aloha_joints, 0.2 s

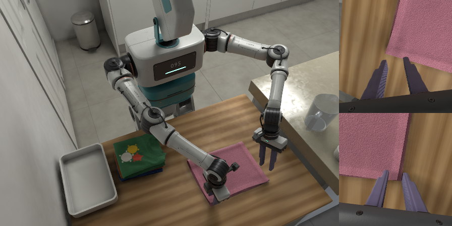R joints 87 -4 -103 26 -78 80 -58, 628 -60 843, 1 5 -100, 100 -5 1, 30. L joints 95 39 -106 84 -97 62 -25, 611 220 872, 32 -5 -95, -91 -31 -29, 36. Torso joints 338. Base. Camera 951 -394 1952, -57 26 -78, 43 90 -2
[1.653, 0.684, -1.844, 1.463, -1.687, 1.090, -0.437, 0.28, 1.516, -0.069, -1.795, 0.450, -1.360, 1.396, -1.015, 0.24, 0.338, 0.000, 0.000, 0.000]

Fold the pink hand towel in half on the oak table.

[1.653, 0.684, -1.844, 1.463, -1.687, 1.090, -0.437, 0.28, 1.477, -0.113, -1.801, 0.363, -1.365, 1.389, -1.056, 0.21, 0.338, 0.000, 0.000, 0.000]
